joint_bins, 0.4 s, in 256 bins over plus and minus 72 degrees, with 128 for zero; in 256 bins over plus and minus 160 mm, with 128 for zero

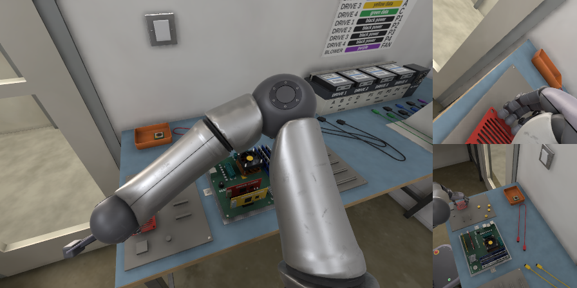R joints 130 22 60 127 76 72 -65, 419 10 21, 0 0 -100, 98 -19 0, 45, tips 12 10 104, 17 66 105, 3 68 105, -10 62 102. Torso joints 652. Base. Head -30 42. Camera 123 -43 476, 64 -37 -67, -50 -87 0

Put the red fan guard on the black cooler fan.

132 130 131 127 135 130 122 95 128 128 128 128 128 128 128 128 128 128 128 128 128 128 128 128 128 128
